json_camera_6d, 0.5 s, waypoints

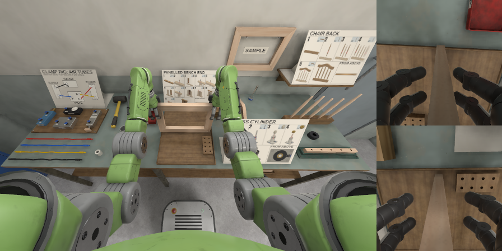R 151 -76 760, -7 58 81, 1 81 -58, 65, tips 19 -41 147, 18 41 147, -18 41 147, -18 -41 147. L -188 -69 763, 8 58 81, -2 -81 59, 34, tips 19 25 147, 18 -25 146, -18 -25 146, -18 25 146. Base. Head 0 54. Camera 784, 0 -58 -81
{"right": {"position": [0.151, -0.076, 0.760], "rotation": [0.997, 0.037, 0.061, 0.005, 0.815, -0.580], "gripper": 0.065, "thumb": [0.019, -0.041, 0.147], "index": [0.018, 0.041, 0.147], "middle": [-0.018, 0.041, 0.147], "ring": [-0.018, -0.041, 0.147]}, "left": {"position": [-0.188, -0.069, 0.763], "rotation": [-0.996, 0.063, 0.058, -0.018, -0.811, 0.585], "gripper": 0.034, "thumb": [0.019, 0.025, 0.147], "index": [0.018, -0.025, 0.146], "middle": [-0.018, -0.025, 0.146], "ring": [-0.018, 0.025, 0.146]}, "base": [0.000, 0.000, 0.000], "head": [0.001, 0.944]}

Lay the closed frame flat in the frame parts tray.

{"right": {"position": [0.151, -0.076, 0.759], "rotation": [0.997, 0.037, 0.062, 0.005, 0.814, -0.581], "gripper": 0.065, "thumb": [0.019, -0.041, 0.147], "index": [0.018, 0.041, 0.147], "middle": [-0.018, 0.041, 0.147], "ring": [-0.018, -0.042, 0.147]}, "left": {"position": [-0.188, -0.070, 0.762], "rotation": [-0.996, 0.065, 0.059, -0.018, -0.811, 0.585], "gripper": 0.033, "thumb": [0.019, 0.025, 0.147], "index": [0.018, -0.024, 0.146], "middle": [-0.018, -0.025, 0.146], "ring": [-0.018, 0.025, 0.146]}, "base": [-0.001, 0.000, -0.001], "head": [0.002, 0.943]}
